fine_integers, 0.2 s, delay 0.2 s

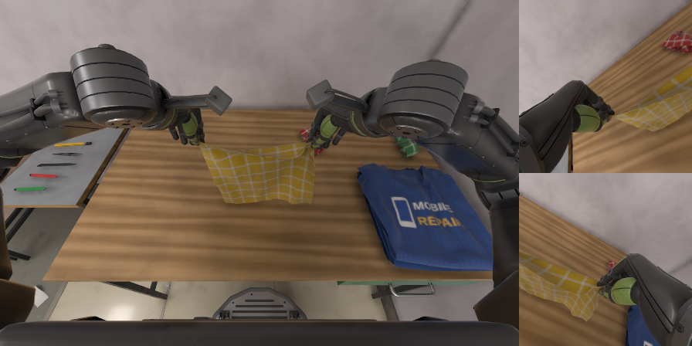R 414 -120 1082, 9 20 -97, 100 -1 9, 0, tips 14 47 124, 23 55 127, 4 44 123, -12 47 121, -28 49 109. L 417 136 1086, 9 0 -100, -100 0 -9, 0, tips 13 -49 123, 22 -52 126, 4 -49 125, -13 -47 121, -27 -49 109. Base. Head 0 52. Camera 98 0 1384, 61 0 -79, 0 -100 0
41390,-12019,108215,-21530,-21582,-3226,0,1356,4664,12397,2267,5534,12701,365,4421,12324,-1210,4694,12132,-2804,4876,10918,41682,13596,108560,-21694,21770,-925,0,1338,-4879,12260,2235,-5157,12608,390,-4944,12541,-1269,-4692,12139,-2739,-4897,10950,0,0,0,5,9090

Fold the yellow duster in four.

42358,-12049,105671,-21531,-21580,-3230,0,2116,8556,9995,1857,2742,11351,544,3766,11928,-1212,4705,12138,-2791,4951,10917,42474,13897,106446,-21743,21710,-908,0,2056,-8304,10058,1823,-2523,11288,500,-3782,11866,-1260,-4641,12108,-2739,-4967,10951,-10,13,-1,5,9082
